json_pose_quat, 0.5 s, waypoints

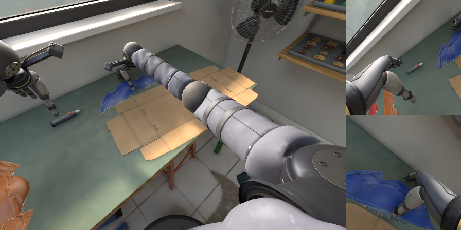R 774 -114 807, 0 0 -100, 96 27 0, 96, tips 15 -13 123, 21 106 124, 4 106 126, -13 107 121, -28 104 102. L 600 150 951, 0 0 -100, -96 -27 0, 96, tips 15 12 123, 21 -106 124, 4 -106 125, -13 -107 122, -28 -104 102. Base. Head -27 50. Camera 119 -35 1295, 58 -29 -76, -46 -89 0
{"right": {"position": [0.774, -0.114, 0.807], "rotation": [0.000, -0.604, -0.797, -0.002], "gripper": 0.096, "thumb": [0.015, -0.013, 0.123], "index": [0.021, 0.106, 0.124], "middle": [0.004, 0.106, 0.126], "ring": [-0.013, 0.107, 0.121], "little": [-0.028, 0.104, 0.102]}, "left": {"position": [0.600, 0.150, 0.951], "rotation": [0.000, -0.798, 0.602, 0.000], "gripper": 0.096, "thumb": [0.015, 0.012, 0.123], "index": [0.021, -0.106, 0.124], "middle": [0.004, -0.106, 0.125], "ring": [-0.013, -0.107, 0.122], "little": [-0.028, -0.104, 0.102]}, "base": [0.000, 0.000, 0.000], "head": [-0.473, 0.868]}

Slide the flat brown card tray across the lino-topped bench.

{"right": {"position": [0.769, -0.118, 0.843], "thumb": [0.015, -0.012, 0.123], "middle": [0.004, 0.105, 0.125], "ring": [-0.013, 0.107, 0.122]}, "left": {"position": [0.600, 0.150, 0.952]}}
